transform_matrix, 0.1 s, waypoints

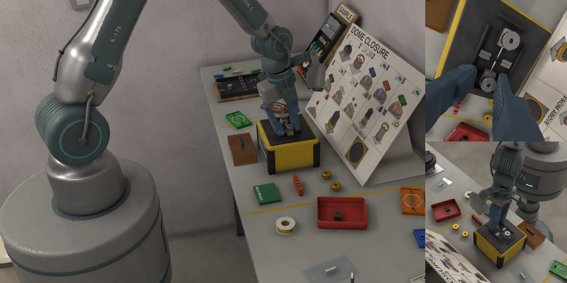R 570 79 117, 20 -1 -98, 98 -6 20, 28. Camera 41 -938 806, 24 81 -53, 93 -35 -10
matrix: 0.063 0.978 0.197 0.570 0.998 -0.062 -0.012 0.079 0.000 0.197 -0.980 0.117; gripper: 0.028

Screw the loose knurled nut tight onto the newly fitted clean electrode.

matrix: 0.062 0.978 0.198 0.570 0.998 -0.061 -0.011 0.079 0.001 0.198 -0.980 0.118; gripper: 0.026
